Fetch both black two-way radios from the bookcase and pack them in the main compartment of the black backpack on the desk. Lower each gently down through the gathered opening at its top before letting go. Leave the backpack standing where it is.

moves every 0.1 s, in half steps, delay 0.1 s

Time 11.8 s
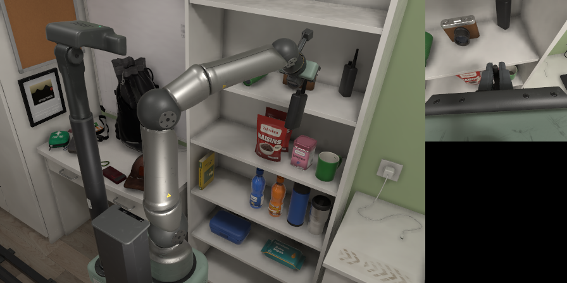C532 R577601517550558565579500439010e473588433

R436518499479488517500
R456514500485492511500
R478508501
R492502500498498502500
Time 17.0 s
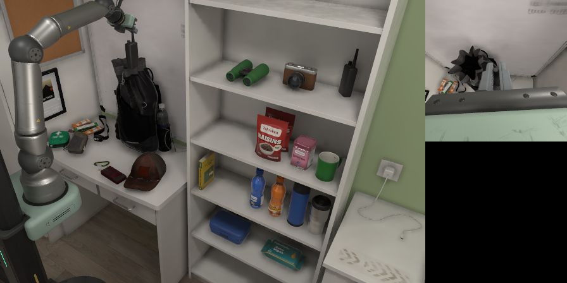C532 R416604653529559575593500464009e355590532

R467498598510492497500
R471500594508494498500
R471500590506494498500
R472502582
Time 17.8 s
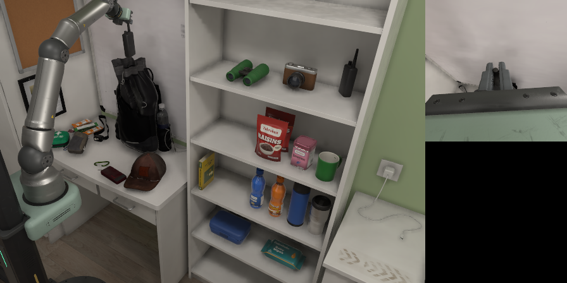C532 R403605693525553581596500471009e363602563

R491548525
R498554506
R500556500
R500560498498500500500
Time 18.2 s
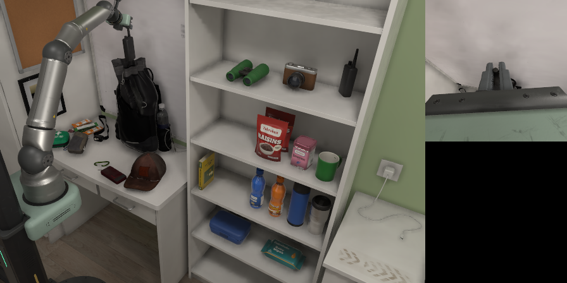C532 R401615700525552582596500471009e362604567

R500562496494500502500
R500566496486500505500
R500574498478500507500
R498580498472500508500
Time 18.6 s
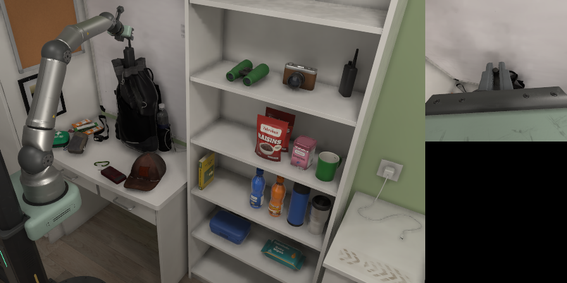C532 R401629700524556579596500471009e362604566

R498582498468500510500
R500580496466500510500
R500580496466500510500
R500578496468500510500
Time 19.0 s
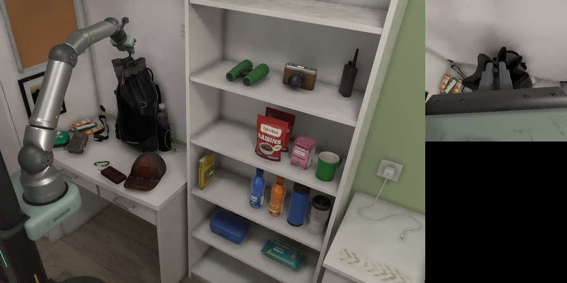C532 R401647699519575564596500471009e365610575

R500576496470500510500
R502576494472500508500
R502574494476500507500
R502572494480500507500
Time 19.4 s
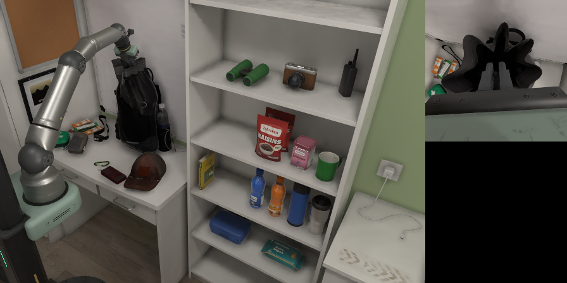C532 R401664698514588545596500471010e368620585

R504570496484500505500
R504568496490500503500
R502566496492500502500
R502568496494500502500
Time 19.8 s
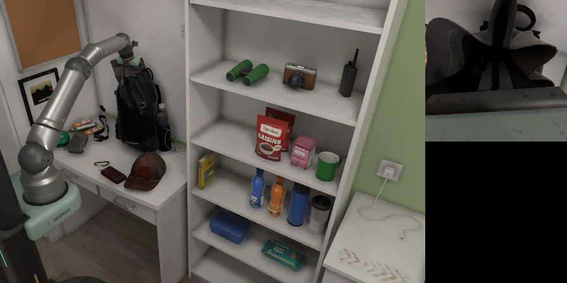C532 R401680697511593535596500471009e370627590

R504570498494500502500
R506570496494500502500
R508570494
R510570491496500500500
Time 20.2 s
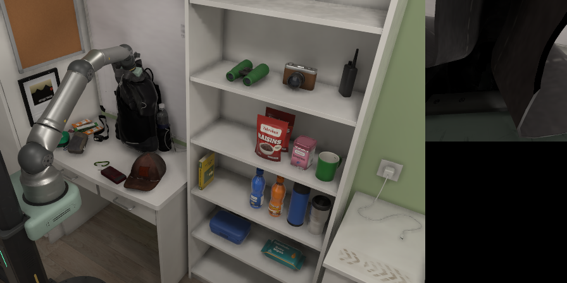C532 R402695697509595530596500471009e371631592

R513570489494500502500
R517574489
R517574489496500502500
R517572487496500502500
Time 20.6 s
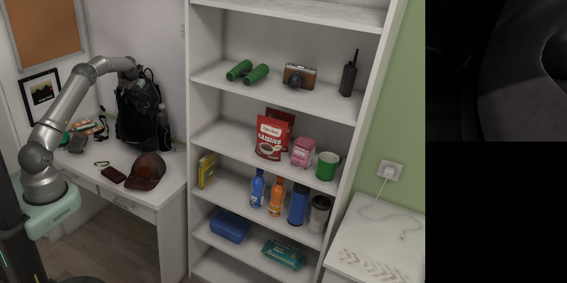C532 R405711695508596527596500471009e374635594

R517572489496500502500
R517570487496500502500
R515568489496500502500
R512560491
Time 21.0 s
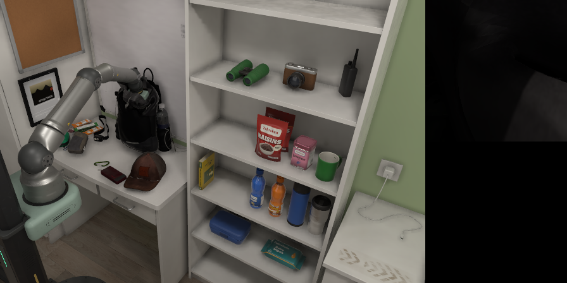C532 R409727692508597524596500471009e377641597

R508552496
R504542498
R502536498
R500522498
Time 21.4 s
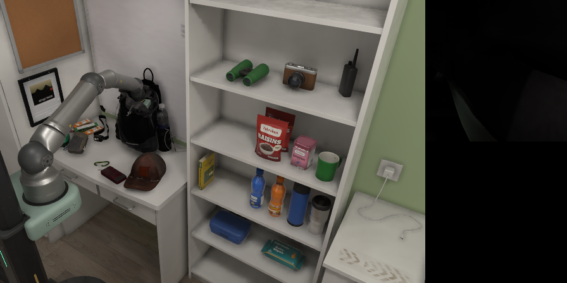C532 R410738691507597523596499472009e379647598

hold
hold
hold
R500504500500502502508
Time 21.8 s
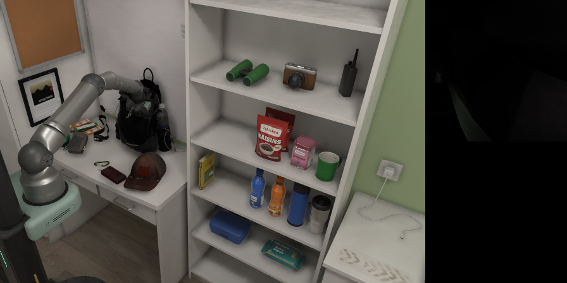C532 R410741691508597523596499472009e379648599

R500504500500502502520
R498504498500500502500
R498502498
R500486500
